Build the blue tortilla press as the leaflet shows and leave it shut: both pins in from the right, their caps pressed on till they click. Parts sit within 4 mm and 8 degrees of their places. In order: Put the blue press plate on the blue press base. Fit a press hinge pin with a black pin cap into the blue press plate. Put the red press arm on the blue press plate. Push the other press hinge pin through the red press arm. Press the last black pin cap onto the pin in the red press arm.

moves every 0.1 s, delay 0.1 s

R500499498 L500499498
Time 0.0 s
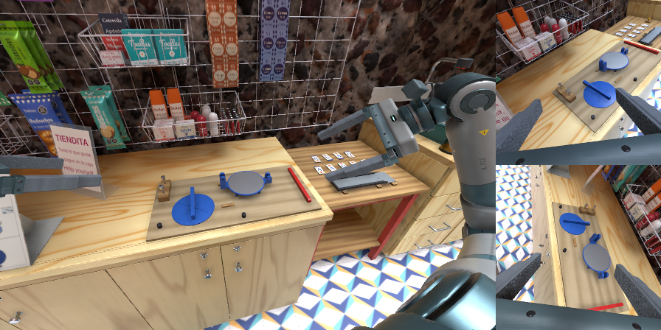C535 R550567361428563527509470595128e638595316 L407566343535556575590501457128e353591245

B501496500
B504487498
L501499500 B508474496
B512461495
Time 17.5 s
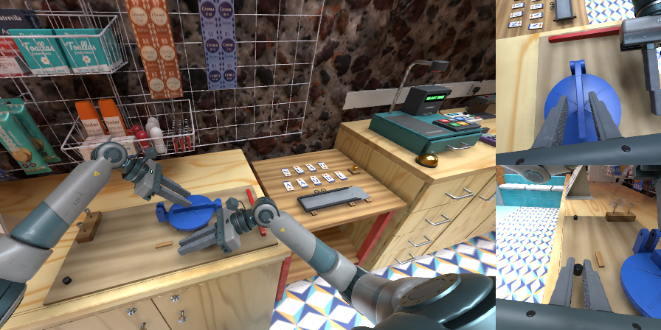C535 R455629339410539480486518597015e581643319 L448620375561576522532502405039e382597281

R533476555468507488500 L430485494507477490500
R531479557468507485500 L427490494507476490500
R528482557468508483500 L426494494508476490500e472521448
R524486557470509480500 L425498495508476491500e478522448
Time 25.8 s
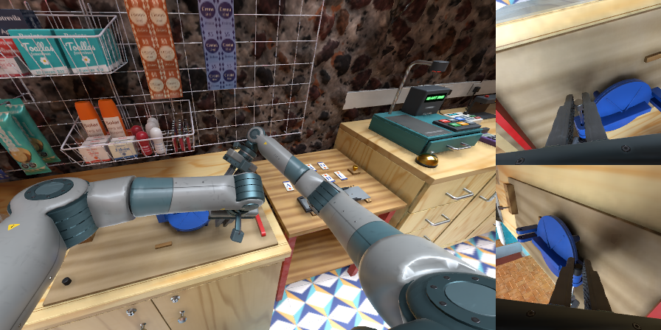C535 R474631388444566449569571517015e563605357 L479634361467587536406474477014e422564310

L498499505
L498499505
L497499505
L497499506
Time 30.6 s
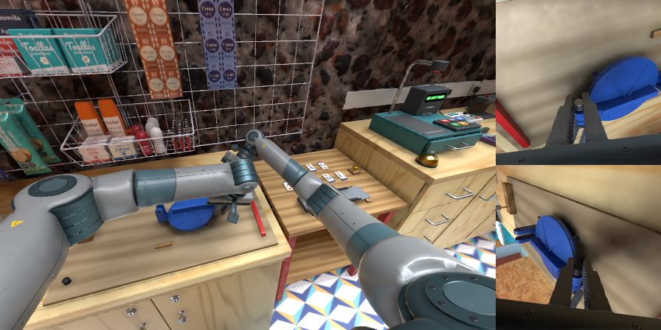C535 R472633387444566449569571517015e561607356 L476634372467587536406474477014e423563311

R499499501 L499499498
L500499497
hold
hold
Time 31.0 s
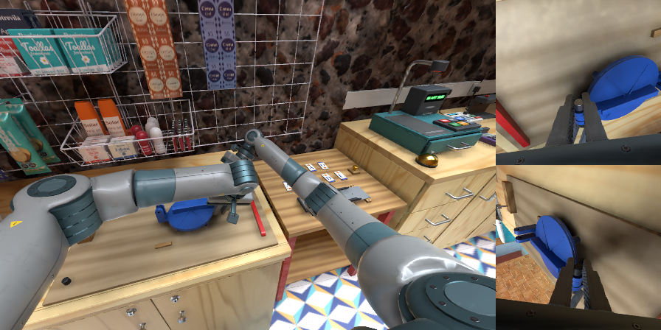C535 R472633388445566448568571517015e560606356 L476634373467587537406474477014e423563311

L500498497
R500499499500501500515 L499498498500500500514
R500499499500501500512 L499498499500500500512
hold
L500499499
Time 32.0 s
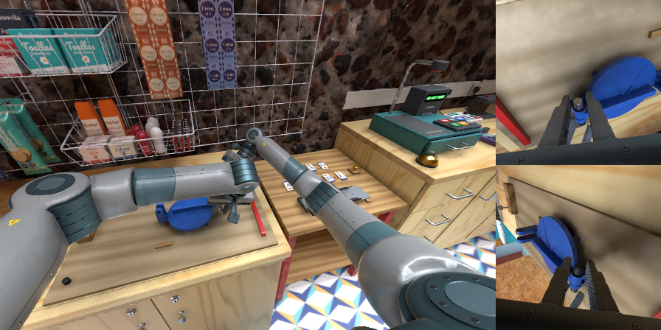C535 R474631390445566449568571517027e561603358 L478631371467587537406474477026e423561311

R513486506503486507500e495475511 L498485485503492488500
R513489501505480510500e494472512 L490490484503488483504e463513489
R514491496506473514500e490469512 L480494481504483476500e447523480
R516492492507469516504e487467513 L473496479505480472500
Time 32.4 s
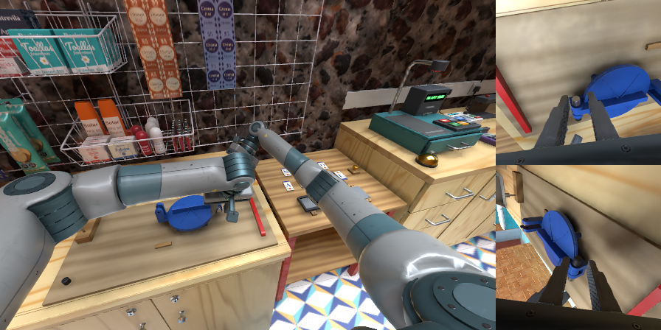C535 R478626392449563442557576531031e560594362 L477626366477590537406490466032e411564307

R517494490507467517500e483468511 L468498478506479470500
R518495489508467517500e482469511 L466499478506479470503
R518496488508466517500e481471507 L464500478506479470500
R518497487509466517504e482473507 L462501478506478469500
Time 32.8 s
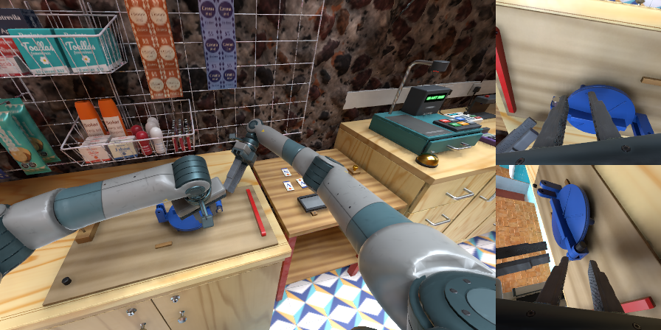C535 R485625389462559429524580555035e557583366 L466625359500591540421525445035e387575293

R517499487509466517500e483476505 L461501478506478469500
R516500487509466517500e486477504 L460501479506478469503
R516501487510466517500e490477505 L459501479506478470500
R516502487510467518503e498475504 L458502480507478470500
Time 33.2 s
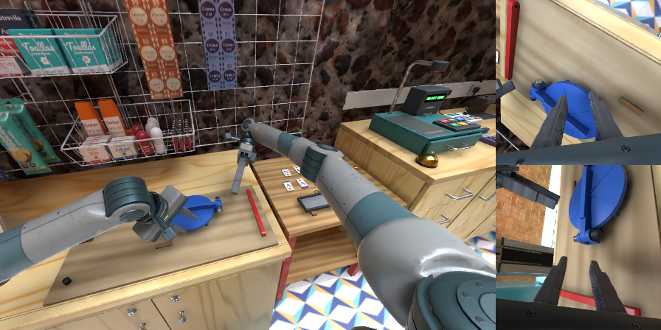C535 R491625386480561424482574564039e554575368 L453626352522584550453554430038e367590269

R517503487510467518500e501477504 L458502480507478470500
R517504487510467518500e505477503 L458502480507478470500
R516504488510467518500e507482502 L457502480506478470500
R515504488510468518500e512485501 L456502480506478470500
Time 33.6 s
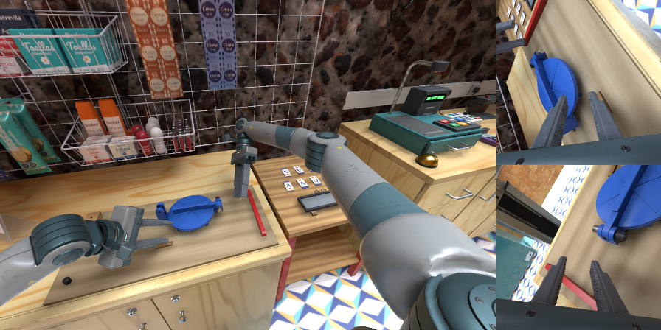C535 R497626382496568427442558557042e558567369 L438627345534569564496569428038e356603240

R515505488510468519500 L456502480506478470500
R515505488510468519500 L455503480507478470500
R515505488510468519500 L455503480507478470500
R515505489511468519500 L455503480506477470500
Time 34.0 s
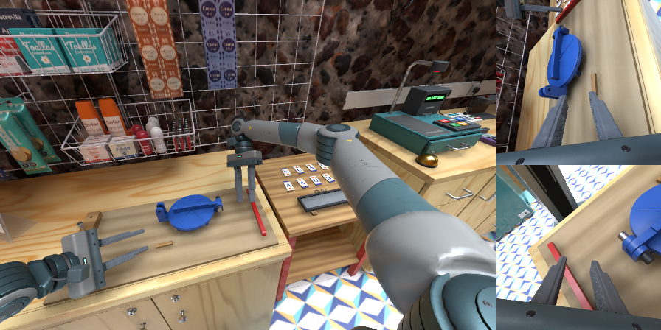C535 R502628378506577437413535534042e566564369 L422627339537551578540567437038e354609211

R515504489510468519500 L454503480506477470500
R516503489510468518500 L454504480506477471500
R515502490508471516500 L454504480506477471500
R515500491507475514500 L454504480506476471500
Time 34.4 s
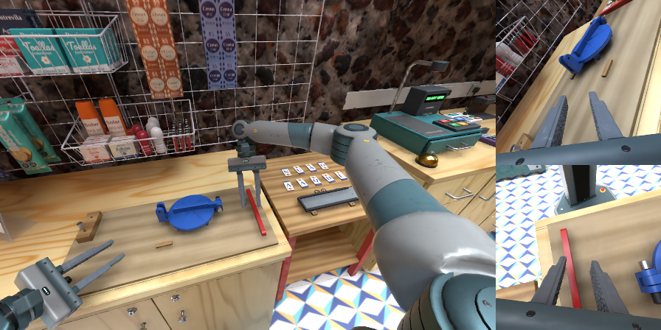C535 R507630374510586451401512500042e576563367 L406629332530533590576549457038e359615189

R511499494505481510500 L453505479506476470500
R509499495503487507500 L453506478506476471500
R505499497501493503500 L456505479505478474500e549538467
L462505482504481478500e546534477
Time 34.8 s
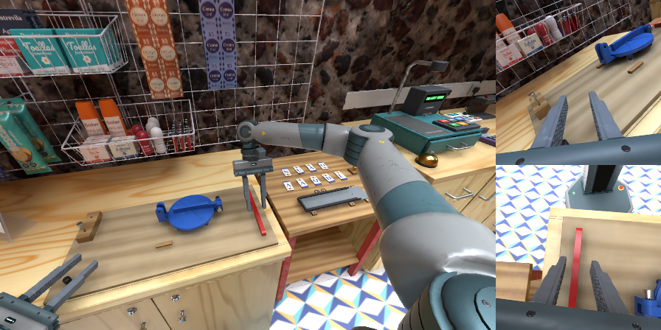C535 R510630373510590458403500478042e582563366 L390630325513519597597520483038e373627173

L472503487503485484500e537527486
R501500500500500500500 L481503491502489488500e529522493
L490501495
L496500497501497497500
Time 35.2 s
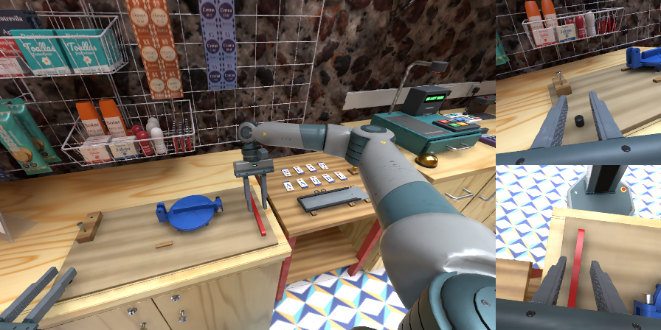C535 R511630373510590458403500476042e582563366 L380631320500515599600501500038e383634169

R500499499
L500500499
hold
hold
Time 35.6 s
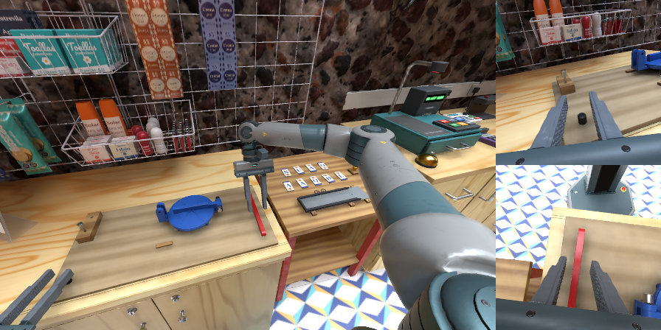C535 R511630373510590458403500477042e582563366 L379632320499514599600500502038e384634169

hold
R501499499 L501499500
R501499500
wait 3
R501508499500500500492 L502505499500500500497
R501516499501500500487 L502512499501499501500
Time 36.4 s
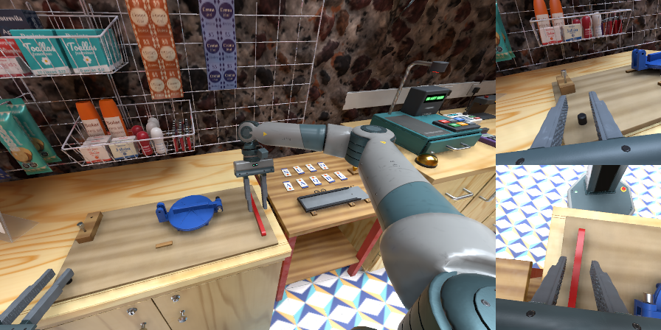C535 R511630373510590458403500476041e582564366 L380632320499514599600500502038e384635169

R501522499 L502516499501499501496e512509500
R501521500501500500497 L502516499501499501493e510508500
R501518499 L501513499500500500500e505504500
R501514499 L501510499e502502501
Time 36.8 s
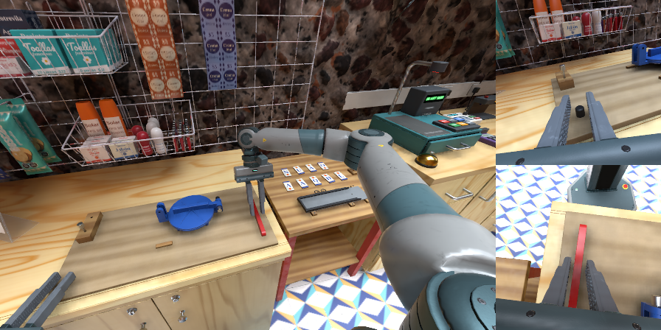C535 R511638373510591459403500477026e581567366 L380637320497514599600501502028e388637169

hold
hold
R500500499
R500500499500500500496 L500499499500500500496
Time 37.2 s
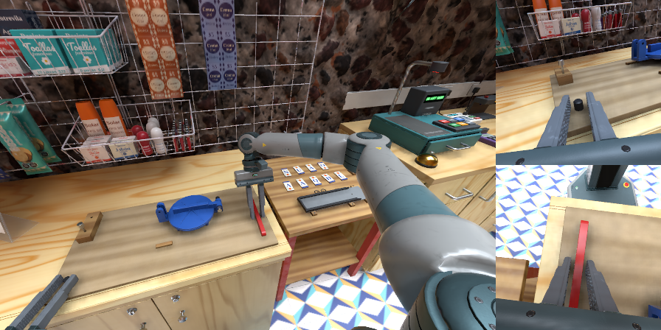C535 R511641373510591459403500477026e581568366 L380639320498514599600500502028e388637169

hold
R501499499500500500476 L500499499500500500476
hold
hold
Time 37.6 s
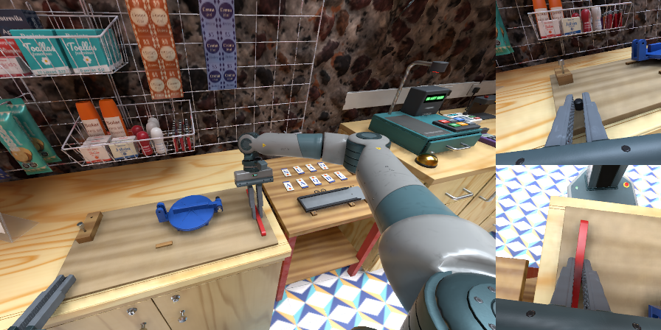C535 R511641373510591459403500477014e581568365 L380639320498514599600500502015e388637168

hold
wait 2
R500488499500501500500
R498478499500503500500
R491472498501510500500e501486501
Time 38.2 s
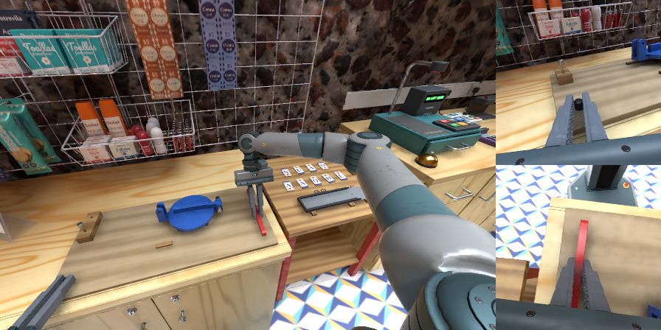C535 R511638373510591459403500478014e582567365 L380639320498514599600500502015e388637168

R483472496502518500500e501486501
R471475494503527500500e500487501
R461477493503533500500
R452479493503537501500
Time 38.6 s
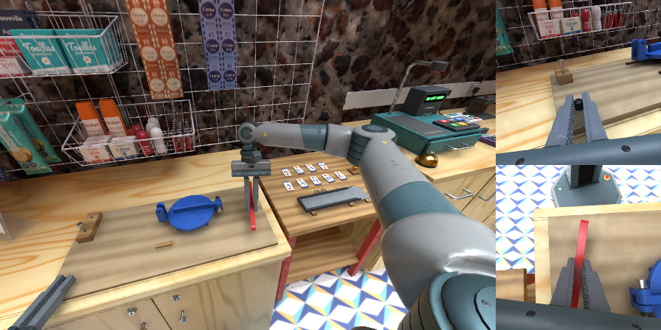C535 R502629371499592461400501506014e582562366 L380639320498514599600500502015e388637168

R447481495503538501500
R444482497502539500500
R442484499500539500500
R440485502498540500500
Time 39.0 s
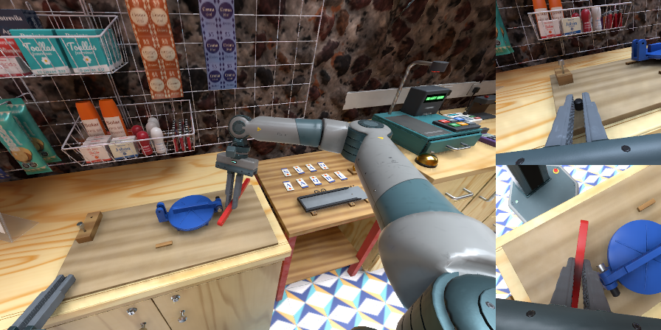C535 R483623370482593468414501550014e576560367 L380639320498514599600500502015e388637169

R439486504496540500500e469491506
R438488506494539499500
R438490506493538499500
R443495505492534499500
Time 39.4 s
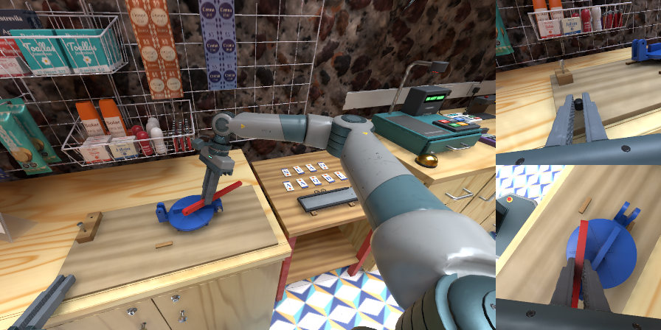C535 R461620372470591473446507584014e564557369 L380639320498514599600500502015e388637169

R451497504492530499500
R464499503493522499500
R476500501495515499500
R488500500498508500500
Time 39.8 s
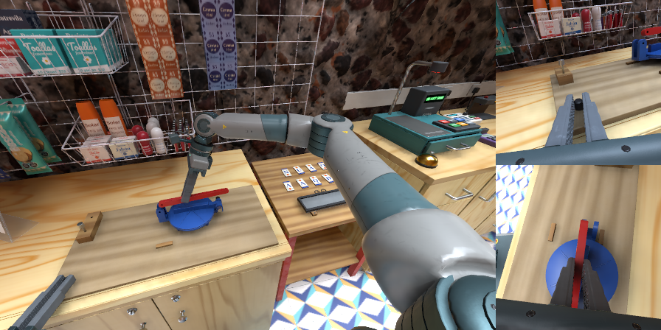C535 R447619373463590475473516595014e554558370 L380639320498514599600500502015e388637168

hold
R500499499500501500500
hold
hold
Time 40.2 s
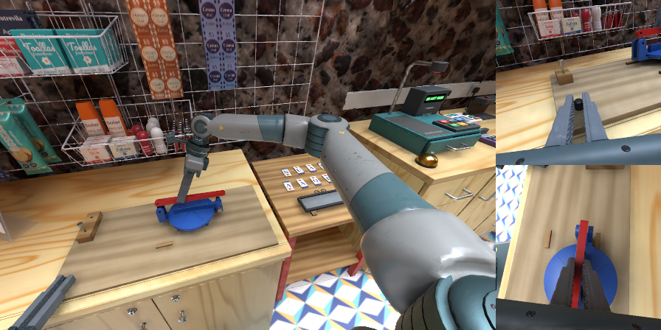C535 R445619373463589476477516596014e553558370 L380639320498514599600500502015e388637168

R501500499
R502502500
R502503500
R502503500
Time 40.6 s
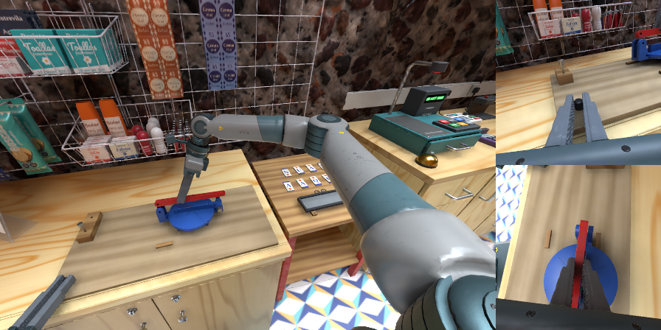C535 R445620374463590476477516596014e554558370 L380639320498514599600500502015e388637168

R501502500501500500500
R501501501502500501500
R501502500505500501500
R501503499508500502500
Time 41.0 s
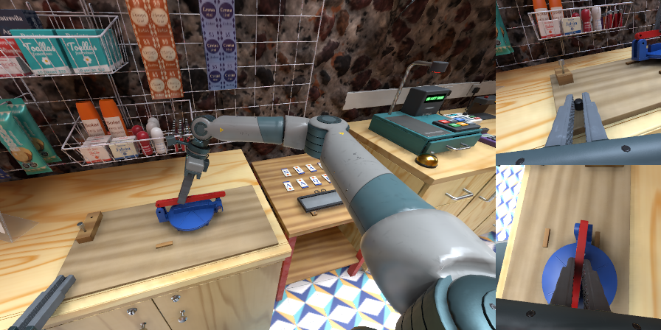C535 R445621374462590478476514596014e554558370 L380639320498514599600500502015e388637168

R501504499510500502500
R501505499510500503500
R501506499508500502500
R501507498
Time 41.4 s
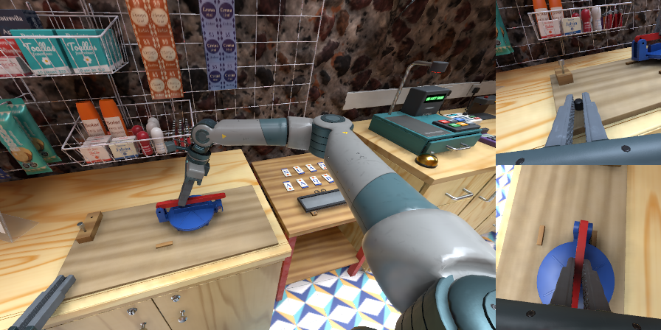C535 R445624374460591488476502597014e557558370 L380639320498514599600500502015e388637168

R501507498502500501500
R501506499
hold
hold
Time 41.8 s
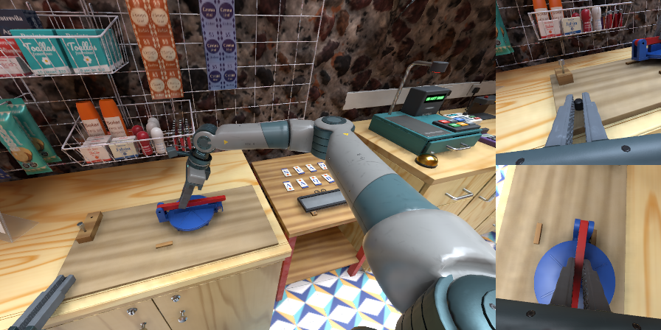C535 R445626374459591490476500597014e558559370 L380639320498514599600500502015e388637168

hold
R501500499500500500523
hold
hold
hold
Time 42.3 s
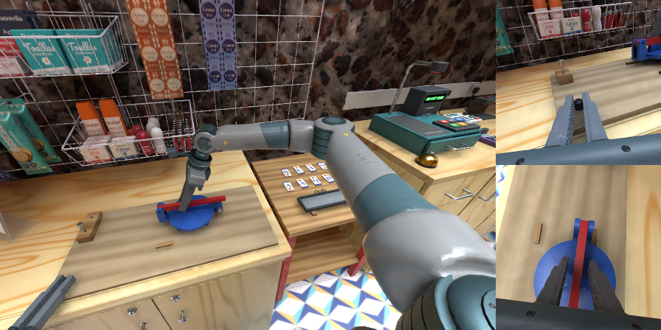C535 R445627374459591490476500597037e558559370 L380639320498514599600500502015e388637168

R501497500
R502489500
R502479500
R491473496500500502500
R475474492500499505503e483490500
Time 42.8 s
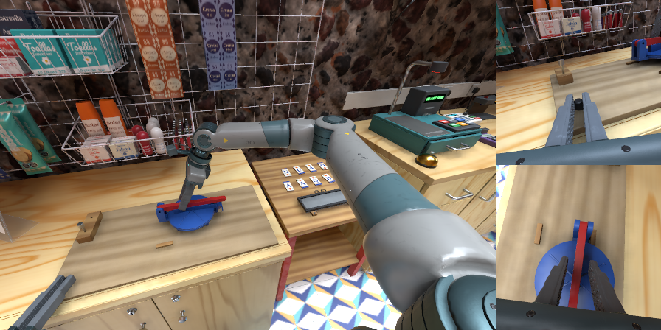C535 R446622374459591490476500597037e558557370 L380639320498514599600500502015e388637168

R453481486499499508500e467497501
R437489483498499509500
R427496480498499510500
R425500480498499510500
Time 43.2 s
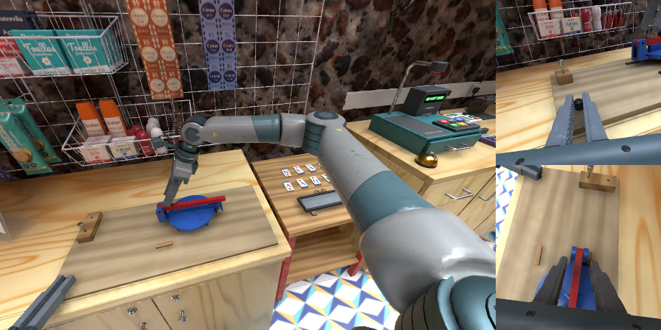C535 R429617369451587488475500597040e544557370 L380639320498514599600500502015e388637169

R425503479498498511500
R425505480498498512500
R425507480497498512500
R426507481496498513500
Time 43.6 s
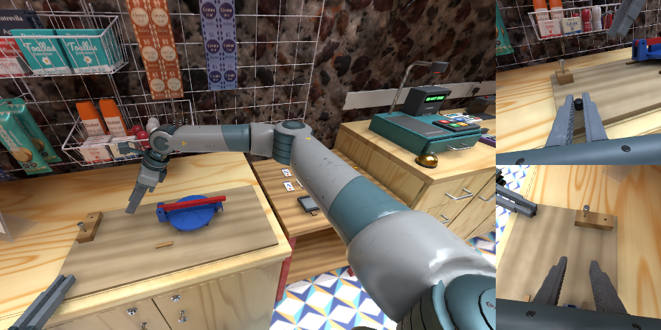C535 R402618362442580484473500596040e524565366 L380639320498514599600500502015e389637169

R427506482496498513500
R430506483496497514500
R443503486497498512500
R458502489498498509500
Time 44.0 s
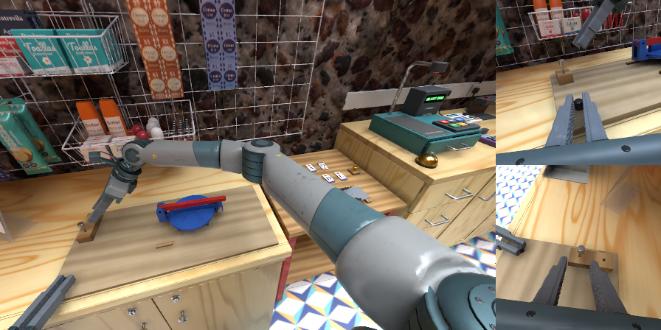C535 R377620356432569477469501595040e505575357 L380639320498514599600500502015e389637169

R477499494
hold
hold
hold
